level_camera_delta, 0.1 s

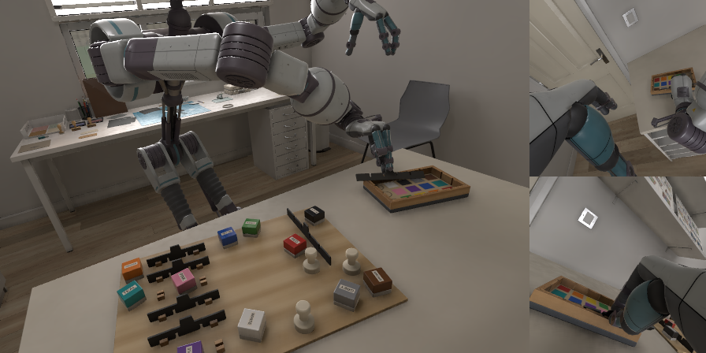R 295 368 741, 14 74 -66, 4 -66 -75, 0, tips 21 45 154, 25 63 155, 9 54 87. L 332 102 1063, 0 100 0, -70 0 71, 119, tips 22 14 152, 30 -130 154, 6 -130 154. Camera 425, -4 44 89, 100 10 0

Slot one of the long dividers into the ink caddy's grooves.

R500500500t500509498i501494498m500500496 L500500500
